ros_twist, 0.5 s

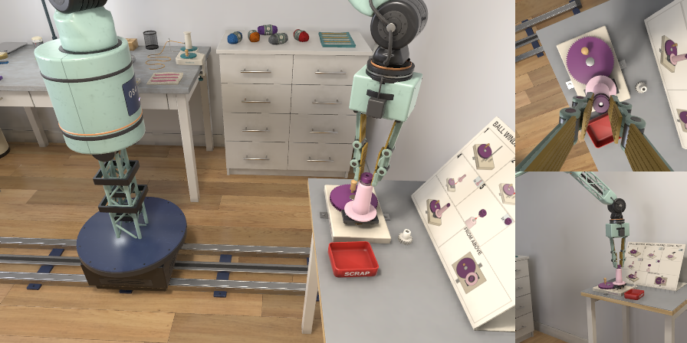R 870 -482 957, 0 0 -100, 88 -48 0, 28. Camera 646 -1202 1457, -4 82 -58, 100 5 0

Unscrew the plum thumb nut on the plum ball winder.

twist: {linear: {x: 0.000, y: 0.000, z: 0.001}, angular: {x: 0.01, y: -0.01, z: 1.52}}
gripper: {position: 0.000}
